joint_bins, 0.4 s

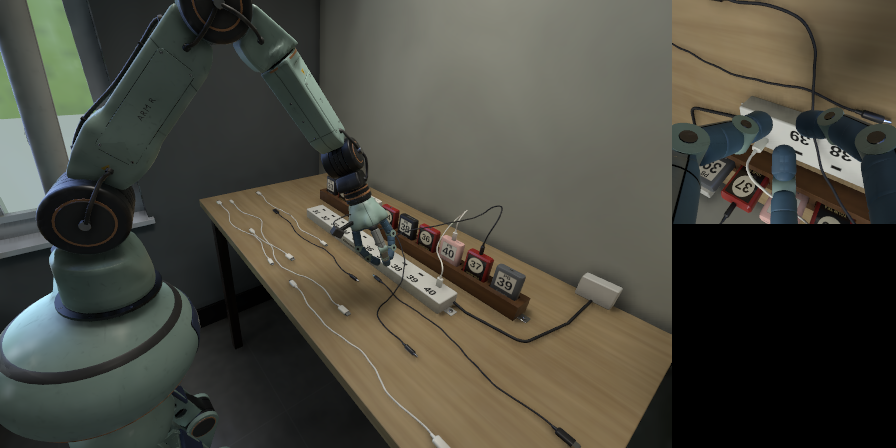R joints 10 28 112 -52 29 -28, 500 -187 128, 20 -43 -88, 47 83 -30, 20, tips 0 -18 146, 16 9 146, -15 9 147. Torso joints 314. Base. Camera 29 -621 556, 53 70 -48, 81 -59 3

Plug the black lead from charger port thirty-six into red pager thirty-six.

130 140 125 93 152 115 37 128 128 128 128 128 128 128 128 128 128 128 128 128
